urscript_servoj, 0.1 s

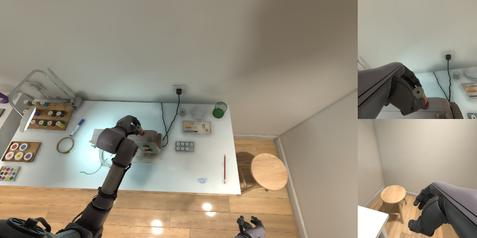R joints -39 15 119 151 58 -71, 250 -313 889, 40 11 -91, 23 -97 -1, 33, tips 15 22 124, 23 71 126, 5 70 125, -11 40 66, -27 38 59. L joints -13 7 126 -8 -75 52, 419 318 1057, 22 -25 -94, -75 -67 0, 21, tips 15 -28 124, 22 -64 125, 5 -64 125, -12 -43 56, -28 -40 51. Torso joints 724. Base. Head 22 63. Camera 219 24 1737, 42 17 -89, 38 -93 0
servoj([-0.6869, 0.2631, 2.0758, 2.6344, 1.0164, -1.2475]) # right
rq_move(166) # right
set_thumb([0.015, 0.022, 0.124]) # right
set_index([0.023, 0.071, 0.126]) # right
set_middle([0.005, 0.070, 0.125]) # right
set_ring([-0.011, 0.040, 0.066]) # right
set_little([-0.027, 0.038, 0.059]) # right
servoj([-0.2208, 0.1244, 2.2007, -0.1350, -1.3033, 0.9037]) # left
rq_move(199) # left
set_thumb([0.015, -0.028, 0.124]) # left
set_index([0.022, -0.064, 0.125]) # left
set_middle([0.005, -0.064, 0.125]) # left
set_ring([-0.012, -0.043, 0.056]) # left
set_little([-0.028, -0.040, 0.051]) # left
set_torso([0.724])
set_base([0.000, 0.000, 0.0000])
set_head([0.3847, 1.1000])

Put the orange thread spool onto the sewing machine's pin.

servoj([-0.2264, 0.1213, 2.1863, -0.1390, -1.2833, 0.9058]) # left
rq_move(238) # left
set_thumb([0.017, -0.042, 0.121]) # left
set_index([0.021, -0.058, 0.124]) # left
set_middle([0.005, -0.058, 0.123]) # left
set_little([-0.027, -0.039, 0.051]) # left
